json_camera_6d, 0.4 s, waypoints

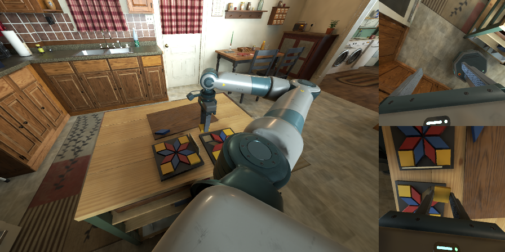R 81 0 688, 0 75 66, -23 -64 73, 50. L -507 405 -31, 0 76 66, 52 -56 64, 128. Base. Head -59 41. Camera 545, 0 -76 -66
{"right": {"position": [0.081, 0.000, 0.688], "rotation": [-0.974, 0.152, -0.170, -0.228, -0.645, 0.729], "gripper": 0.050}, "left": {"position": [-0.507, 0.405, -0.031], "rotation": [-0.854, -0.341, 0.394, 0.521, -0.560, 0.644], "gripper": 0.128}, "base": [0.000, 0.000, 0.000], "head": [-1.021, 0.714]}

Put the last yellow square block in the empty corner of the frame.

{"right": {"position": [0.105, 0.037, 0.700], "rotation": [-0.952, 0.200, -0.230, -0.305, -0.624, 0.720], "gripper": 0.040}, "left": {"position": [-0.507, 0.405, -0.031], "rotation": [-0.853, -0.341, 0.394, 0.521, -0.560, 0.644], "gripper": 0.128}, "base": [0.000, 0.000, 0.000], "head": [-1.021, 0.714]}
